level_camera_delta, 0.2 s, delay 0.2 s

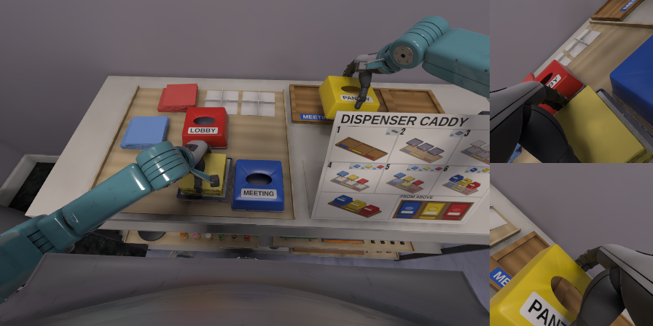R 323 412 500, 0 100 -1, 4 1 100, 96, tips 16 -24 116, 21 113 120, 4 114 121. L -117 502 277, 2 100 -1, -6 -1 -100, 96, tips 15 20 118, 21 -107 123, 4 -106 125. Base. Camera 565, 0 86 51, 100 0 0

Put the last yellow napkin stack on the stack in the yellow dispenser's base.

R500500500t499501500i499492503m501498500 L500503500500500500500t499497501i500503501m500504501 B500500500
